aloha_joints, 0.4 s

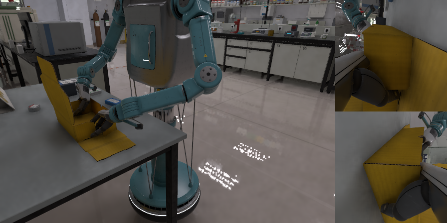R joints 11 37 -43 104 40 -31 -65, 430 -132 822, 66 -2 -75, 3 100 0, 7, tips 13 34 124, 20 54 124, 5 57 124. L joints 19 36 -46 88 96 -29 -115, 447 108 819, 62 -27 -74, 16 96 -22, 0, tips 12 -40 124, 21 -53 126, 4 -54 125. Torso joints 383. Base. Camera 720 873 1247, -60 -69 -41, -75 66 -1
[0.337, 0.625, -0.798, 1.539, 1.671, -0.512, -2.002, 0.00, 0.012, -0.040, 0.124, 0.021, -0.053, 0.126, 0.004, -0.054, 0.125, 0.200, 0.644, -0.744, 1.807, 0.693, -0.534, -1.134, 0.07, 0.013, 0.034, 0.124, 0.020, 0.054, 0.124, 0.005, 0.057, 0.124, 0.383, 0.000, 0.000, 0.000]

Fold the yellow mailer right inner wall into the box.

[0.334, 0.614, -0.802, 1.521, 1.669, -0.510, -2.020, 0.00, 0.016, -0.042, 0.123, 0.021, -0.047, 0.124, 0.004, -0.052, 0.124, 0.205, 0.655, -0.779, 1.766, 0.712, -0.460, -1.191, 0.07, 0.013, 0.033, 0.124, 0.020, 0.055, 0.124, 0.005, 0.057, 0.124, 0.381, 0.000, 0.000, 0.000]
